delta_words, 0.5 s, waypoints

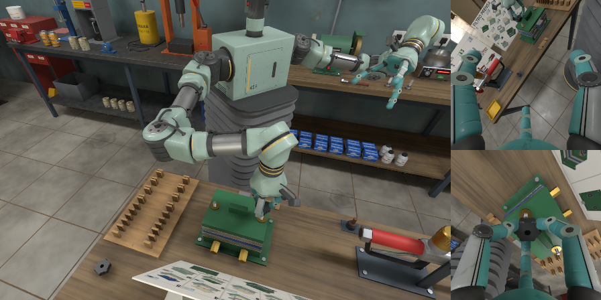R 112 558 396, 0 100 0, -100 0 -5, 30, tips 0 -20 146, 21 13 146, -21 12 146. L 501 344 696, -61 61 -51, -64 0 77, 142, tips 0 82 147, 71 -41 147, -71 -41 147. Base. Camera 747, 0 66 75, 100 0 0

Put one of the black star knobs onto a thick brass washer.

R right 2 down 26 away 1 close 15t500520490i474485485m525485485 L right 0 B500500500
